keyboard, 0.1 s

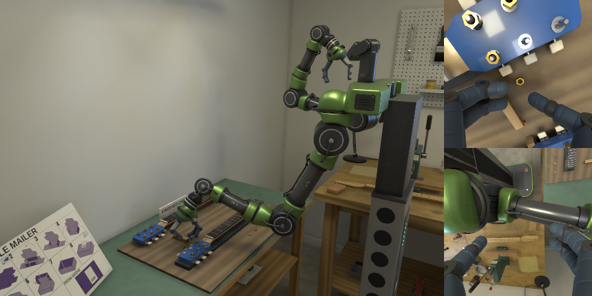R 555 125 1698, 12 98 -13, -81 17 56, 90, tips 0 -54 146, 12 53 147, -12 53 147. L -147 757 1297, -6 100 -2, -90 -6 -43, 24, tips 0 21 129, 12 -20 131, -12 -20 131. Base. Camera 1672, 0 27 96, 100 -1 0

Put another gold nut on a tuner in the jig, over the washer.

L> f2 w1
